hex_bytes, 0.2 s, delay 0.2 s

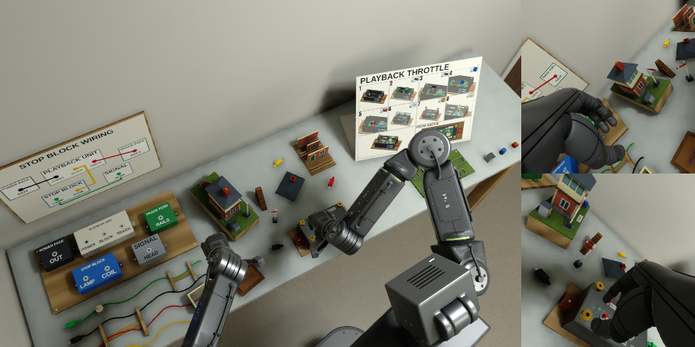R 178 1292 526, 0 100 0, -41 0 91, 13, tips 13 21 104, 13 57 105, 5 37 62, -8 34 55, -18 33 50. L -76 1174 418, 0 100 1, 35 1 -94, 24, tips 13 -21 104, 20 -57 105, 5 -58 105, -8 -34 55, -18 -33 50. Base. Camera 2256, 2 87 49, 100 -2 0

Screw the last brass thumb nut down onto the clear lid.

80B801855800800800D617F36F88577E48EF84D800800827800800821800800816800800800800800800B3E800800800800800800800800800800800800800800800800800800
